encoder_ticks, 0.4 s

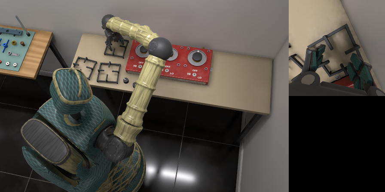R joints 120 -6 66 94 -59 -64 16, 591 299 874, 0 0 -100, 94 -35 0, 75. Torso joints 507. Base. Camera -60 -636 2482, 27 31 -91, 63 -77 -8
3411,1985,2795,3114,1379,1316,2226,75,507,0,0,2048

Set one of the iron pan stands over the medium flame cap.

3407,1983,2790,3114,1375,1321,2221,35,507,0,0,2048
